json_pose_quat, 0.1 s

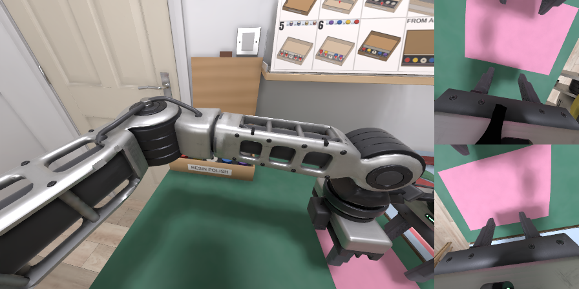R 261 -332 48, 0 1 -100, 99 -12 0, 52. L 276 -206 49, -1 -14 -99, -99 13 -1, 52. Base. Head 3 33. Camera 129 4 366, 84 4 -55, 5 -100 0
{"right": {"position": [0.261, -0.332, 0.048], "rotation": [0.003, -0.749, -0.663, -0.002], "gripper": 0.052}, "left": {"position": [0.276, -0.206, 0.049], "rotation": [0.049, 0.657, -0.750, 0.051], "gripper": 0.052}, "base": [0.000, 0.000, 0.000], "head": [0.051, 0.577]}

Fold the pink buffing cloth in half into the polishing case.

{"right": {"position": [0.255, -0.343, 0.040], "rotation": [0.002, -0.749, -0.663, -0.001]}, "left": {"position": [0.270, -0.218, 0.040], "rotation": [0.049, 0.657, -0.750, 0.048]}, "head": [0.052, 0.577]}
